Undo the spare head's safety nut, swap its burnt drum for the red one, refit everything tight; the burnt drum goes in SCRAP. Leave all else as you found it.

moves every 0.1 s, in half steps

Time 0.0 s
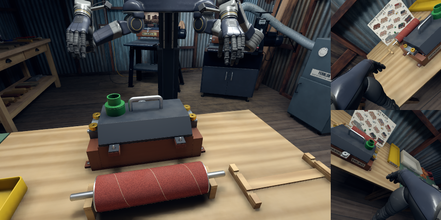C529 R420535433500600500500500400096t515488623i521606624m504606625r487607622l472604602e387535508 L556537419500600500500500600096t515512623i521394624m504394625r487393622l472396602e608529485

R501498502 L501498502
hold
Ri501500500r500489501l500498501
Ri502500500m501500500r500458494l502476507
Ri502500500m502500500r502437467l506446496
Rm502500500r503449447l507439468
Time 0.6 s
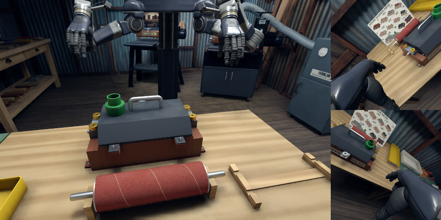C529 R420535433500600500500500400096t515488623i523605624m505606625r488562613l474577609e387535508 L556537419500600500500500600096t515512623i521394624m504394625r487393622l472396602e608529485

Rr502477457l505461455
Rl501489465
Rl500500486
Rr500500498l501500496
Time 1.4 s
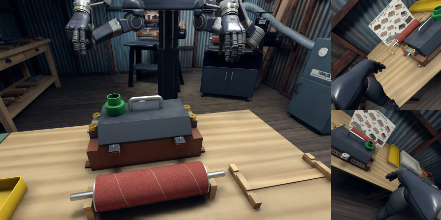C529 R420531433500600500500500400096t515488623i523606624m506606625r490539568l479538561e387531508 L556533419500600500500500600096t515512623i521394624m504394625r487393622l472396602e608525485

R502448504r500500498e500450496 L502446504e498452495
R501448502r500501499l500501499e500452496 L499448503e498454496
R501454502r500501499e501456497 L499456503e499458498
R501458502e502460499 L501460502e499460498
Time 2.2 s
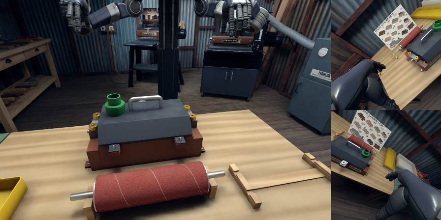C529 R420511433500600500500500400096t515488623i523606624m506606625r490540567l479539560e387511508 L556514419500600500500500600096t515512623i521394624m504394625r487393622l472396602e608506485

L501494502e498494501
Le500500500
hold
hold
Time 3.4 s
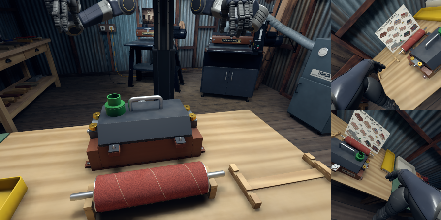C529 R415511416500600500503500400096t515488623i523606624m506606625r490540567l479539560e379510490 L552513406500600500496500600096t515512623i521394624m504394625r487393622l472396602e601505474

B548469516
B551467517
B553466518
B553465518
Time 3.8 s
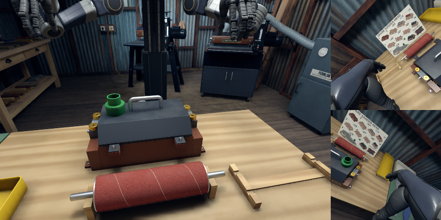C529 R408511389500600500509500400096t515488623i523606624m506606625r490540567l479539560e369510461 L545513387500600500491500600096t515512623i521394624m504394625r487393622l472396602e591505457

B553466518
B551467517
B548469516
B544471515
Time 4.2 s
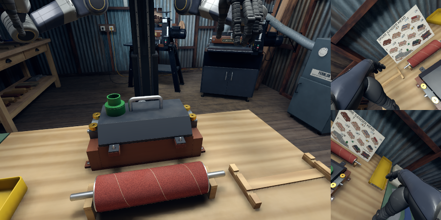C529 R403511361500600500514500401096t515488623i523606624m506606625r490540567l479539560e360510431 L540513366500600501486499599096t515512623i521394624m504394625r487393622l472396602e582505439

B538475513
B532479511
B525484508
B517488506
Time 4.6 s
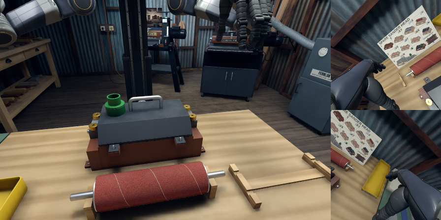C529 R400511342500600500517500402096t515488623i523606624m506606625r490540567l479539560e355510411 L537513352500600501482499598096t515512623i521394624m504394625r487393622l472396602e577505427

B508494503
hold
hold
hold
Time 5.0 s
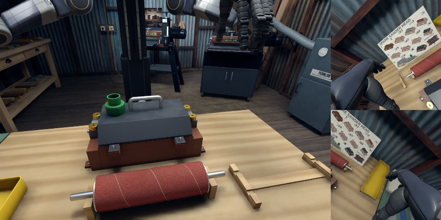C529 R400510341500600500518500402096t515488623i523606624m506606625r490540567l479539560e354510409 L537513351500600500482500598096t515512623i521394624m504394625r487393622l472396602e576505426

hold
hold
hold
hold
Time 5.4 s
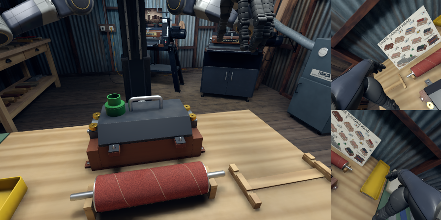C529 R400511340500600500518500402096t515488623i523606624m506606625r490540567l479539560e354510408 L537513350500600501482499598096t515512623i521394624m504394625r487393622l472396602e576505425

hold
hold
hold
R509504509t500508501i500489501m500492500 L502502505t500492501i500508501m500508500r500509500l500506503
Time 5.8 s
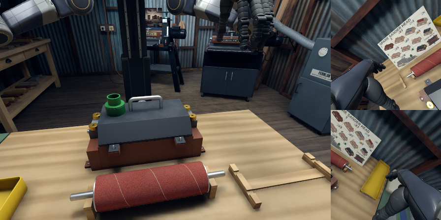C529 R400511341500600500518500402096t515488623i523606624m506606625r490540567l479539560e354510409 L537513351500600500482500598096t515512623i521394624m504394625r487393622l472396602e576505425

R518512516t500512501i500485501m500488500 L504506509t500489501i500512501m500512500r500512500l500509505
R531522530t500512501i501487500m500488500 L508508514t500488501i500513501m500512500r500512500
R540528541t500512500i501489500m500488500 L511510519500502500500t500488500i500511500m500512500r500512500l501506503
R551534549t500513500i500488500m500488500 L513512525t500488500i500511500m500512500r500512500l501509503
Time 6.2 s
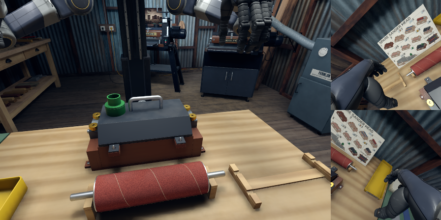C529 R406515346500600500518500402074t515502624i524589625m506592625r490540567l479539560e355515410 L538515353500600500482500598075t515498625i521410626m504408625r488408622l472405607e577507428

R559540557500498500500t500512500i500488500m500488500 L515516528500502500500t500488500i500510500m500512500r500512500l500510502
R561542558t500512500i500488500m500488500e512528503 L517520532t500488500i500511500m500512500r500512500l500511501
R561542558t500511500i500493500m500488500e510522502 L520522535500504500500t500489500i500510500m500511500r500510500l500512500
R563542557t500510500i500495500m500493500e501500497 L521524537500504500500t500490499i500506499m500503499r500505500l500507500
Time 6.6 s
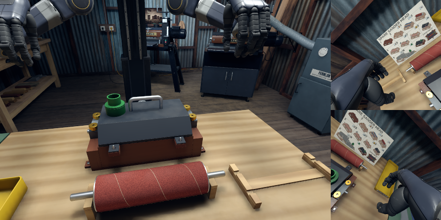C529 R419525358500600500519500402043t515517624i524574625m506576625r490540567l479539560e358521411 L542519360500600500484500599045t515483624i521423626m504423625r488423622l473419609e580512435

R565540556t500502500i500496500m500495500e504496489 L523526540500504500500t500501500i500503500m500502500r500503500l500502500
R564538554500498500500t500503500m500497500e519506478 L523526540500504500500t500496499i500504499m500502499l500502500
R567538555t500504499i500497499m500497499r500500499e523498468 L523526540500504500500t502479495i500513498m500508499
R570536552t501518496i499492498m500491497r500500497l500500498e524484456 L523526540500504500500t500495500i500503500m500501500
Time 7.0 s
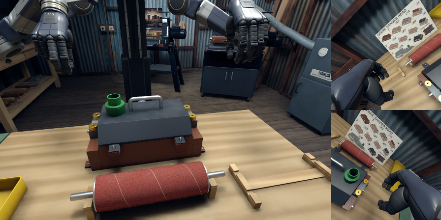C529 R434534370500600500519500402033t515522624i524570625m506571625r490540566l479539560e360520406 L547525368500600500487500599031t516475623i521431624m504428624r488426622l472424609e581519446

R571534549500498500500t500504500i500498500m500498500r500500499l500500499e538486448 L523524540500506500500t499505501i500496501m500499501
R571534551t500496501i500503501m500502501r500500501l500500501e549478438 L523526540
R573532550l500500501e560466429 L523526540500504500500
R574530548e573448423 L522524538500504500500
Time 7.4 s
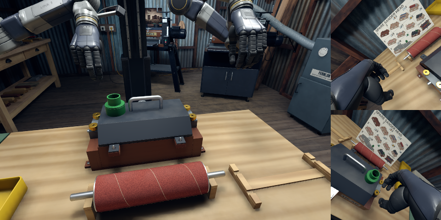C529 R450541381500600499520500402030t515525624i524570625m506570625r490540566l478539560e371515393 L552531377500600500491500600037t515479624i521427625m504427625r488426622l472424609e581526458

R574530548502498499500e586450428 L522526538500504500500
R573534546e596462439 L522524538500504500500
R570540543e599490457 L521522537
R562550540e593518478 L517520532500502500500
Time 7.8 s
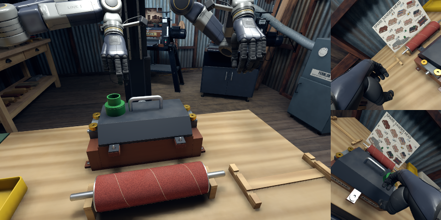C529 R466549390500600500521500402032t515523624i524571625m506571625r490540566l478539560e392507379 L557537385500600500493500600038t514479624i521427625m504427625r488426622l472424609e577532469

R555560539e580534492 L512518527
R541560532e557534501 L508512523502502499500
R529554524499498498500 L506510519
R516542515 L504508514500502500500
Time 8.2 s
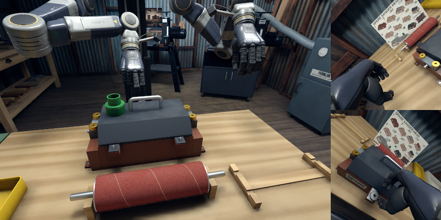C529 R476562397500600500522500402032t515523624i524571625m506571625r490540566l478539560e407514379 L560540389500600500495500600038t514479624i521427625m504427625r488426622l472424609e574536475

R509526509 L502504510
R503512507500500500500
hold
hold
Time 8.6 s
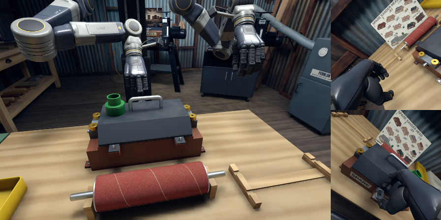C529 R478566399500600500522500402032t515523624i524571625m506571625r490540566l478539560e409516380 L560541391500600500495500600038t514479624i521427625m504427625r488426622l472424609e573537477

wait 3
R496498502 L497498503
L495496504
R496498502
hold
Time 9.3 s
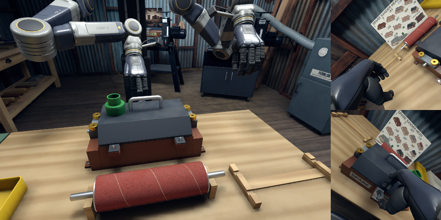C529 R477566399500600500522500402032t515523624i524571625m506571625r490540566l478539560e408516380 L560541391500600500495500600038t514479624i521427625m504427625r488426622l472424609e573537477

hold
hold
Re491526513
Re484554527
Re483564534
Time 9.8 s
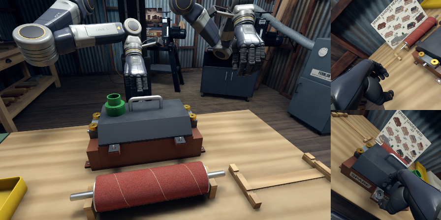C529 R477566399500600500522500402032t515523624i524571625m506571625r490540566l478539560e406522382 L560541391500600500495500600038t514479624i521427625m504427625r488426622l472424609e573536477

Re485564540
Re488562543
Re489558544
Re493556547
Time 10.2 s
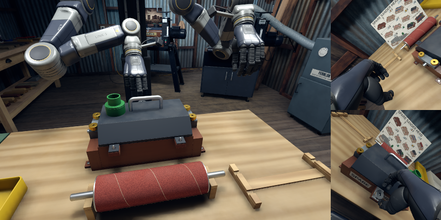C529 R477566398500600500522500402032t515523624i524571625m506571625r490540566l478539560e404536392 L560541391500600500495500600038t514479624i521427625m504427625r488426622l472424609e573537477

Re496546544
hold
hold
L498500501
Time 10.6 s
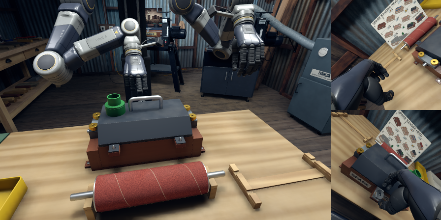C529 R477566399500600500522500402032t515523624i524571625m506571625r490540566l478539560e403542397 L560541391500600500495500600038t514479624i521427625m504427625r488426622l472424609e573536477

hold
hold
R497514503
R496530502t500505500i500496500m500496500
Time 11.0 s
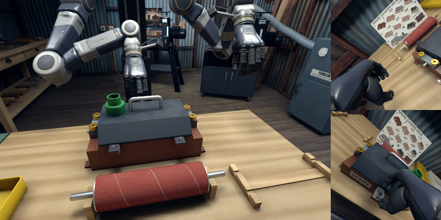C529 R477568399500600500522500402032t515523624i524570625m506570625r490540566l478539560e403542398 L560541391500600500495500600038t514479624i521427625m504427625r488426622l472424609e573537477

R496536500t500506500i500495500m500495500
R498532501i500495500m500495500
R498520501t500505500m500495500
Rt500503499m500499499
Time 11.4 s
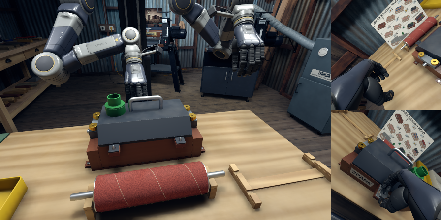C529 R477573398500600499522499402024t515527625i524567626m506566625r490540566l478539560e400543400 L560541391500600500495500600038t514479624i521427625m504427625r488426622l472424609e573536477

Rt501510497i499495498m500497498r500501498l501500498
R497504503502494499500t502516495i499492498m500494498r500500497
R499504503502464499500t502517495i499491497m500493498r500500497l501500497
R499504503503432501500r500500497e423444471
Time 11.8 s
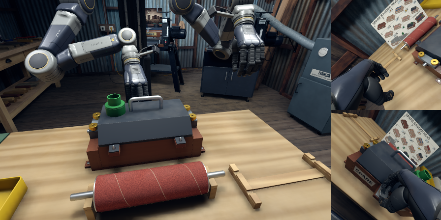C529 R477573398500600499539499408022t516529624i524566625m505564624r490540563l479539557e396541398 L560541391500600500495500600038t514479624i521427625m504427625r488426622l472424609e573537477

R499504503503408501500r500500497l501500497
R499504503503394501500t499516495m501496498r500500497e403390465
R497504503503392501500r500500497l500500498
R496504506503398501500r500500497l500500498e461354452
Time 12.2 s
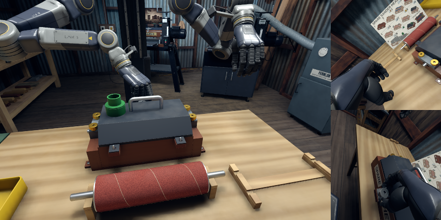C529 R477573398499600499592501461022t516529624i524567625m506566624r490540560l479539554e378518390 L560541391500600500495500600038t514479624i521427625m504427625r488426622l472424609e573537477

R497504503504418498500
R497502503504440498500t500515496m500493499r500501498l500501498
R497502503502450499500e538396468
R497504503500452500500e541418475 Le501498497
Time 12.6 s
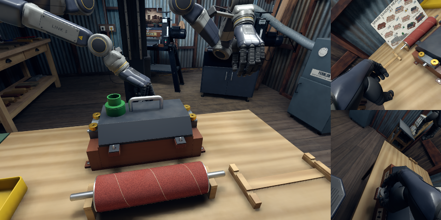C529 R477573398500600500600500506022t515529624i524566625m506566625r490541558l479540552e381492382 L560541391500600500495500600038t514479624i521427625m504427625r488426622l472424609e573537477

R498504501500454500500r500501499l500501499
R498504501500452500500
R498502501500448500500
R496502502500444500500r499501499l500501499
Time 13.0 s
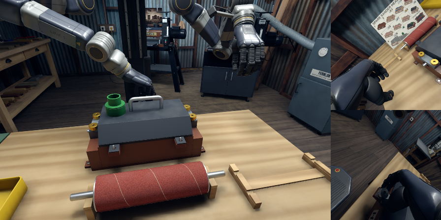C529 R477573397500600500591500541022t516529624i524566625m506566625r490541557l478541551e383491380 L560541391500600500495500600038t514479624i521427625m504427625r488426622l472424609e573537477

R497504503500440500500
R499504503501422502500e547544488
R499504503501400502500e578532478
R499504503500390500500e597518476
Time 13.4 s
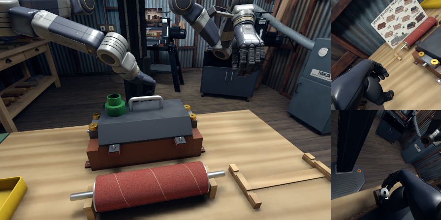C529 R477573397500600500549500587022t516529624i524566625m506566625r490542556l478542551e392500378 L560541391500600500495500600038t514479624i521427625m504427625r488426622l472424609e573537477

R499504503500388500500
R499504503501388502500e614500486
R497502503501390502500
R497502503501390502500e608486502
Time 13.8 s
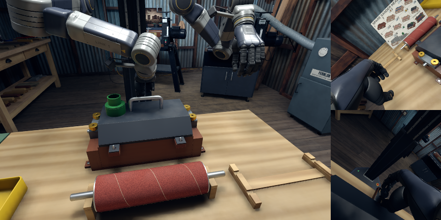C529 R478573397500600500469500595022t516529624i524566625m506566625r490542556l478542551e415500375 L560541391500600500495500600038t514479624i521427625m504427625r488426622l472424609e573537477

R497504503500388500500
R497504503498388501500e589480513
R497502503498390501500
R497502503501400502500e566480516
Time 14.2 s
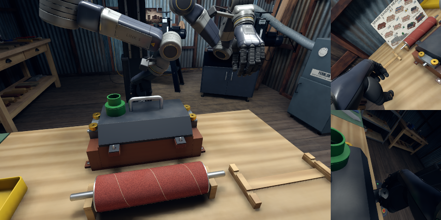C529 R478573398500600500410500543022t516529624i524566625m506565625r490542556l478542551e433496377 L560541391500600500495500600038t514479624i521427625m504427625r488426622l472424609e574537477

R497504503501422502500t500512497i499494499m500495499r500501500
R496504502500484500500t500504499i500498500m500498500
R496504502500548500500t500499500i500501500m500501500r500499500e478514495
R496504502500588500500t500498500i500502500m500502500r500499500
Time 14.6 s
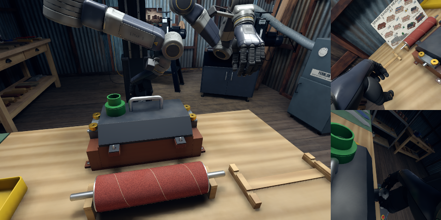C529 R478573398500600500411500546025t515527624i525567625m506567625r490542556l478542551e436495378 L560541391500600500495500600038t514479624i521427625m504427625r488426622l472424609e574537477

R498502501500604500500t501498500i500503500m500503500e441520487
R498500501500608500500
R496498502500608500500t501499500i500500499e410518490
R496498502499610498500i500499500
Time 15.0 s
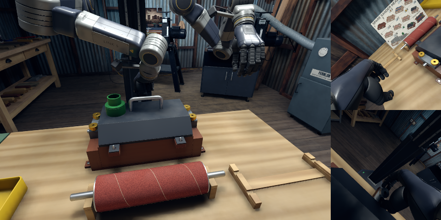C529 R477574398499600500473500596027t514527624i524569625m506569625r490542556l478542551e420499375 L560541391500600500495500600038t514479624i521427625m504427625r488426622l472424609e574537477

R496498500499610498500t502497500e392512503
R496498500500610500500e395504510
R496500502502610499500e392498518
R497500503501608497500
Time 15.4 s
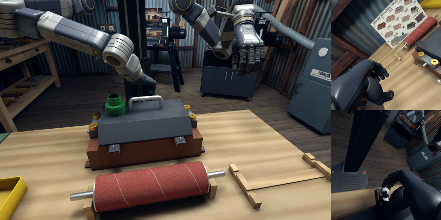C529 R477574397499600500553500585030t516524624i525568625m506569625r490542556l478542551e396500377 L560541391500600500495500600038t514479624i521427625m504427625r488426622l472424609e573537477

R497498503499604498500e414476523
R497498503499584498500t500501501 L499498503
R499498503499564498500e472454506
R501498502500554500500t500501500e502436495
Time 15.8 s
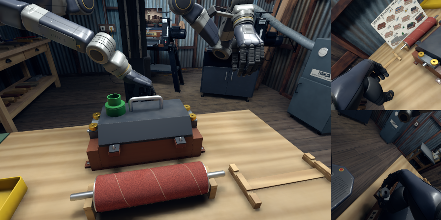C529 R477574398500600500592500540029t516525625i525569625m506570625r490542556l478542551e384493380 L560541391500600500495500600038t514479624i521427625m504427625r488426622l472424609e573537477

R500498500500552500500m500499499
R499498503500548500500e525434493
R499498507502540499500e506482499
R498500505502538499500i499499499e471544509
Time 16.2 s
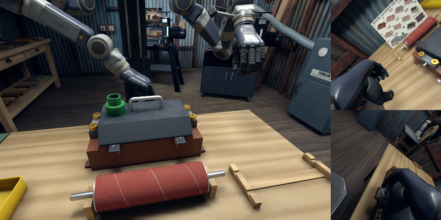C529 R477574398499600501600501508029t516525624i525568625m506569624r490542556l478542551e387482379 L560541391500600500495500600038t514479624i521427625m504427625r488426622l472424609e573537477

R497500503499538498500
R498498501497540499500
R498498501498546501500
R498500501500568500500m500499500
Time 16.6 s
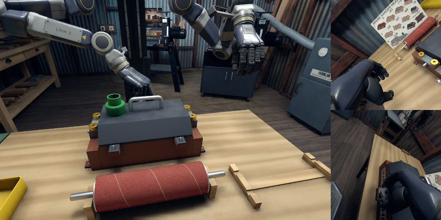C529 R477574398500600501596500474029t516525624i524568624m506570625r490542556l478542551e378501384 L560541391500600500495500600038t514479624i521427625m504427625r488426622l472424609e573537477

R500500500500592500500t499503500i500503501m500501501r500499510l501497509e513642543
R502498499498606501500t499504500
R500498500498606501500r500499508
R497502499498598501500t500503500e599594530
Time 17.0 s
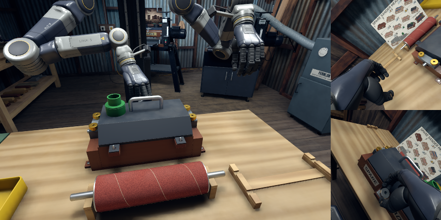C529 R477573399502600501551500414027t515528624i524571625m507570625r490540566l479539559e387531393 L560541391500600500495500600038t514479624i521427625m504427625r488426622l472424609e573537477

R497504497499578503500t500503500
R495506498500516504500t500503500
R494506496500450504500t500499500m499499500
R494506496501410502500t500505498i499497499m500497499r500500499l500500499e408412467
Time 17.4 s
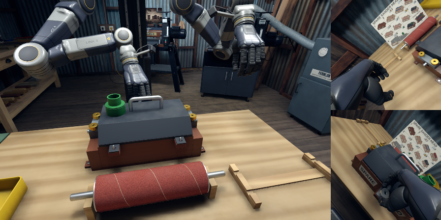C529 R477573398501600500554499416026t516528625i524571625m506567625r490540566l479539559e392535395 L560541391500600500495500600038t514479624i521427625m504427625r488426622l472424609e573537477

R495506498501394502500t499513496i499493499m500496498r500500497l500500497
R496506502501390502500t500518494i499492498m500496498l501500497e429360460
R499504503503394501500t499516495m500495498r500500497
R498502501502418499500m500494499r500500497l501501497
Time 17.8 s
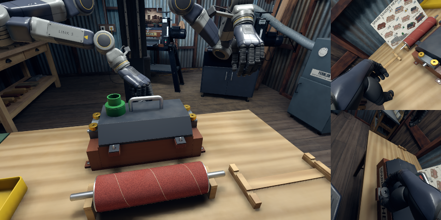C529 R477574398499600500597501477022t516531623i523568625m506568624r490540563l479539556e378507385 L560541391500600500495500600038t514479624i521427625m504427625r488426622l472424609e573537477

R500500500501446497500t500514496
R499500503502458499500r500500497
R499502503502460499500r500501497l500500498
R500502500500462500500e547428483
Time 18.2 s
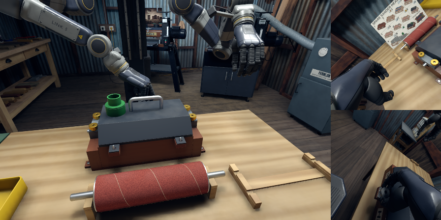C529 R476574398500600501600500509022t515531623i523568624m506568625r490540559l479540553e384485380 L560541391500600500495500600038t514479624i521427625m504427625r488426622l472424609e573537477

R502502499498460501500e515486493
R502502499500454500500r500501498l500501498e484554503
R500500500501448497500e474592512
R500500500501444497500e489586509
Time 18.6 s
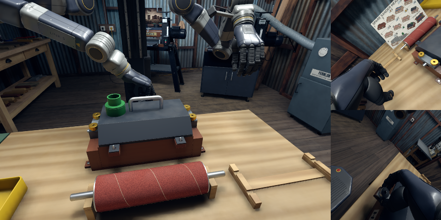C529 R477574398500600500591500542022t515531624i523568624m506568625r490541557l479541551e383492380 L560541391500600500495500600038t514479624i521427625m504427625r488426622l472424609e573537477

R501502502500440500500r499501499l500501499
R501502502500420500500
R501502502500398500500e580526477
R502502504500390500500
